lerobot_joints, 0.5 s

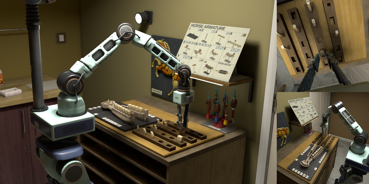R joints 7 47 -28 86 26 53 44, 538 -248 89, 1 0 -100, 100 3 1, 28. Torso joints 407. Base. Camera -711 -1538 767, 57 77 -27, 80 -60 1
{"j1.pos": 7.4, "j2.pos": 47.2, "j3.pos": -28.3, "j4.pos": 86.2, "j5.pos": 26.1, "j6.pos": 52.8, "j7.pos": 44.2, "grip.pos": 20, "t1.pos": 407.2, "forward.pos": 0.0, "left.pos": 0.0, "turn_left.pos": 0.0}

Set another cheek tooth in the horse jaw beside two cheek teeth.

{"j1.pos": 8.4, "j2.pos": 49.2, "j3.pos": -26.7, "j4.pos": 86.2, "j5.pos": 26.1, "j6.pos": 50.9, "j7.pos": 41.2, "grip.pos": 20, "t1.pos": 407.2, "forward.pos": 0.0, "left.pos": 0.0, "turn_left.pos": 0.0}
